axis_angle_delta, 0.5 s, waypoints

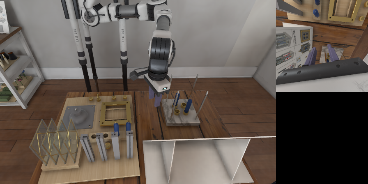R 740 279 209, -1 2 -100, -94 -34 0, 38. Base. Camera 1172 167 646, -74 8 -67, 8 100 3

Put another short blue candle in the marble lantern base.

position: 3.8 -10.8 -7.4; rotation: -0.07 -0.03 1.00 10.8
base: 0.0 0.0 0.0
